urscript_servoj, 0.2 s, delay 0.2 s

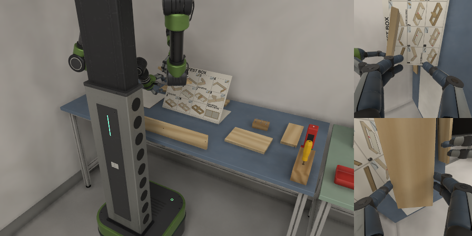R joints -33 8 111 -11 -99 -135, 426 34 276, -28 20 -94, -93 19 32, 78, tips 0 -49 145, 12 46 146, -12 46 146. L joints -76 -30 126 -22 -86 65, 294 7 235, 88 -16 -44, -43 8 -90, 40, tips 0 29 145, 12 -28 147, -12 -28 147. Torso joints 757. Base. Camera -994 -841 905, 75 43 -50, 50 -87 -1
servoj([-0.5788, 0.1450, 1.9378, -0.1898, -1.7311, -2.3555]) # right
rq_move(98) # right
set_thumb([0.000, -0.049, 0.145]) # right
set_index([0.012, 0.046, 0.146]) # right
set_middle([-0.012, 0.046, 0.146]) # right
servoj([-1.3266, -0.5233, 2.2051, -0.3822, -1.5059, 1.1404]) # left
rq_move(175) # left
set_thumb([0.000, 0.029, 0.145]) # left
set_index([0.012, -0.028, 0.147]) # left
set_middle([-0.012, -0.028, 0.147]) # left
set_torso([0.757])
set_base([0.000, 0.000, 0.0000])

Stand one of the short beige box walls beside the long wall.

servoj([-0.6260, 0.1932, 1.6375, -0.1581, -1.7288, -2.3981]) # right
rq_move(128) # right
set_thumb([0.000, -0.002, 0.131]) # right
set_index([0.012, 0.006, 0.137]) # right
set_middle([-0.012, 0.007, 0.137]) # right
servoj([-1.3289, -0.5235, 2.2050, -0.3830, -1.5061, 1.1424]) # left
set_thumb([0.000, 0.029, 0.146]) # left
set_base([0.000, 0.000, -0.0001])
